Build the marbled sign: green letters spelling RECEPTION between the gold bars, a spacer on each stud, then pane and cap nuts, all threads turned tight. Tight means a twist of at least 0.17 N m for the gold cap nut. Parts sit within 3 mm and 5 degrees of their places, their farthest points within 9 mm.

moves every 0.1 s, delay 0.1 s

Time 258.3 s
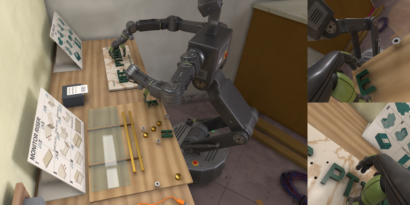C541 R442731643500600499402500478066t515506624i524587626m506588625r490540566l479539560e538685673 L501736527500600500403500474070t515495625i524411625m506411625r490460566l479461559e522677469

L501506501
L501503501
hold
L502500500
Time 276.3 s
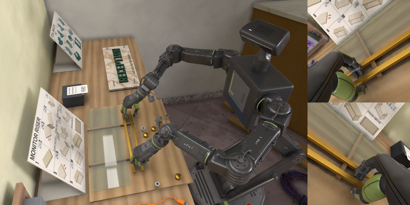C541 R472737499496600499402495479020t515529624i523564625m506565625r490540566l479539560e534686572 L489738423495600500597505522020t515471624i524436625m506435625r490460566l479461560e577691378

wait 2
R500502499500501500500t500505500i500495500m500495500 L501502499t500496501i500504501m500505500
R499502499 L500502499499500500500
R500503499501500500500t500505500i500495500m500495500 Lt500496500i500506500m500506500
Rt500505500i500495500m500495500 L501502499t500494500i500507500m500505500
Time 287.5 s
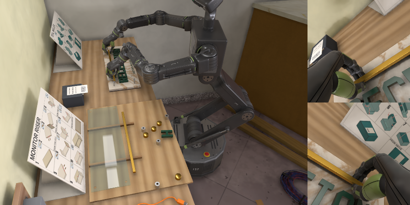C541 R422737665495600499402495480007t516536624i523558625m507558625r490543556l478542551e517688705 L439738590495600499597505522007t515465624i523443626m506443625r490457556l478458551e500689526

hold
R502499500 L501499499
R503499501 L503500500
R502499500 L502500499
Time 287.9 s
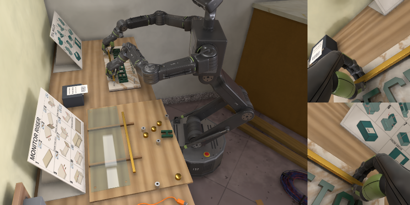C541 R421737665495600499402495480007t516536624i523558625m507558625r490543556l478542551e517688705 L438738590495600499597505522007t515465624i523443626m506443625r490457556l478458551e500690526

R500499499
R500500499 L500499498
hold
L501500499
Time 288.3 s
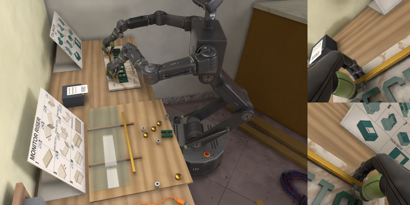C541 R421737665495600499402495480007t516535624i523557625m507558625r490543556l478542551e517688705 L438738590495600499597505522007t515465624i523443626m506443625r490457556l478458551e500690526

hold
hold
hold
R501501500 L501500498
R501502500 L501502498
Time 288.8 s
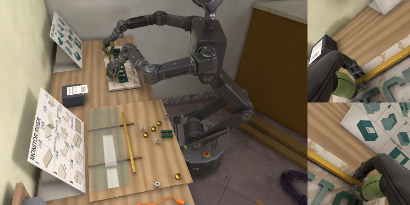C541 R421737665495600499402495480007t516536624i523558625m507558625r490543556l478542551e517689705 L438739590495600499597505522007t515465624i523443626m506443625r490457556l478458551e500690527

R501503499t501518493i499491497 L501503498
R501503499 L501502498t502481493m500508497
hold
R501503500 L501502499
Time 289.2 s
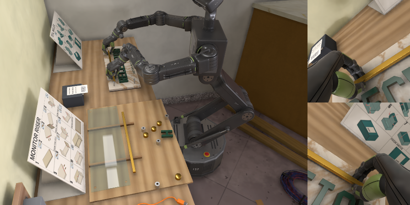C541 R421738665495600499402495480007t516536624i524558625m507558625r490543556l478542551e516689705 L438739590495600499597505522007t515465624i523443626m506443625r490457556l478458551e500690526

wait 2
R501500500t500509497i499495498m499495497 L501500499t501490497i499506498m500504498
R501498500t499500500i500499500m500499500 L501499499t499500500i500501500m500501500
Rt500498500i500502500m500502500 L501498499t500502500i500498500m500498500
Rt500496500i500504500m500504500 Lt500504500i500496500m500496500
